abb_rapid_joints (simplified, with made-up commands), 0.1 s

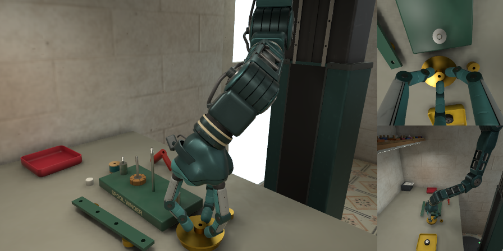R joints -37 3 75 -40 -64 -103, 388 150 31, 0 0 -100, -89 45 0, 26, tips 0 -22 152, 18 11 152, -18 10 152. Torso joints 834. Base. Camera 628 484 340, -51 -80 -31, -84 54 0
MoveAbsJ [-36.6,3.4,74.8,-40.0,-63.8,-103.1], v10, fine, tool0;
g_MoveTo 26.0;
Set_thumb [0.0,-22.0,151.8];
Set_index [18.4,10.6,151.7];
Set_middle [-18.0,10.4,151.6];
Set_torso [834.0];
Set_base [0.0,0.0,0.0];

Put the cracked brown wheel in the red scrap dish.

MoveAbsJ [-36.5,2.2,80.5,-38.6,-67.2,-106.4], v300, fine, tool0;
g_MoveTo 29.2;
Set_thumb [0.0,-22.4,152.1];
Set_index [20.2,11.4,152.1];
Set_middle [-19.8,11.1,152.1];
